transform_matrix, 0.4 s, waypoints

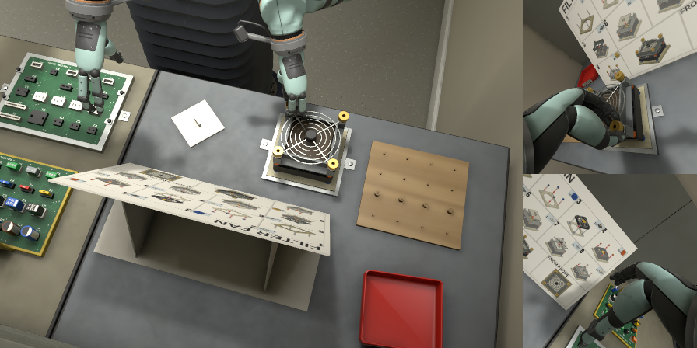R 463 13 244, 0 0 -100, 100 0 0, 81, tips 13 -10 103, 18 89 104, 3 90 105. L 339 299 99, 1 0 -100, -82 -57 -1, 17, tips 12 -23 105, 21 -53 105, 4 -53 106. Base. Camera 843 374 933, -38 -10 -92, -25 97 0
right matrix: 0.002 1.000 -0.002 0.463 1.000 -0.002 0.001 0.013 0.001 -0.002 -1.000 0.244; gripper: 0.081; thumb: 0.013 -0.010 0.103; index: 0.018 0.089 0.104; middle: 0.003 0.090 0.105
left matrix: 0.571 -0.821 0.006 0.339 -0.821 -0.571 0.004 0.299 0.000 -0.007 -1.000 0.099; gripper: 0.017; thumb: 0.012 -0.023 0.105; index: 0.021 -0.053 0.105; middle: 0.004 -0.053 0.106
base: 0.000 0.000 0.000

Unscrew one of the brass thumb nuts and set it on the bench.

right matrix: 0.002 1.000 -0.002 0.462 1.000 -0.002 0.000 0.016 0.000 -0.002 -1.000 0.245
left matrix: -0.303 -0.953 -0.005 0.337 -0.953 0.303 -0.005 0.300 0.006 0.004 -1.000 0.099; gripper: 0.023; thumb: 0.012 -0.020 0.105; index: 0.021 -0.056 0.105; middle: 0.004 -0.056 0.106
